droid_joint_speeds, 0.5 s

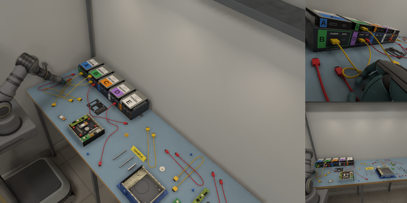R joints -8 51 39 105 82 -67 -4, 503 211 6, 44 20 -88, 48 -88 4, 9, tips 15 24 91, 15 55 92, 6 36 62. Torso joints 564. Base. Camera -26 -1078 1203, 54 45 -72, 71 -70 10

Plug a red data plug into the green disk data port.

[0.00, 0.09, -0.05, -0.20, -0.01, 0.06, -0.14, 0.89, 0.000, 0.000, 0.000, 0.000, 0.000, 0.000, 0.000, 0.000, 0.000, 0.000, 0.000, 0.000, 0.000]
